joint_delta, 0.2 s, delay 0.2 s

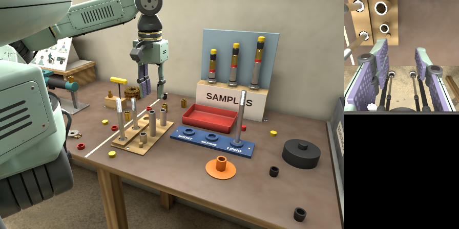R joints -62 108 68 111 65 103 125, 640 20 962, 0 0 -100, 1 -100 0, 38. Torso joints 572. Base. Camera 66 -329 1236, 79 39 -47, 44 -90 -1

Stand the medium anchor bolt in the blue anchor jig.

R367504486504489512623500 T499 B500500500
